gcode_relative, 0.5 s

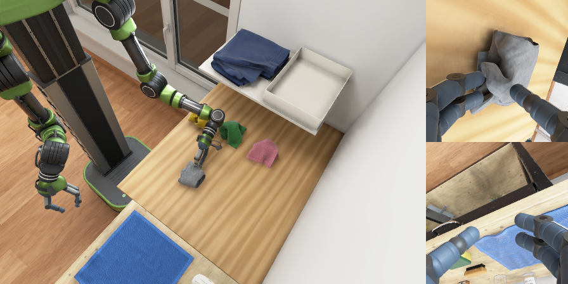R 376 -362 231, 40 -11 -91, 33 94 4, 37, tips 0 -27 146, 12 27 146, -12 27 146. L 562 153 59, 16 -64 -75, 17 -73 66, 27, tips 0 22 146, 12 -22 146, -12 -22 146. Base. Camera 953 -297 1241, -30 43 -85, 77 64 5

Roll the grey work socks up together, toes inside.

T2 G91 G1 X0.4 Y1.0 Z29.6 A13.9 B3.2 C0.4 S26.7
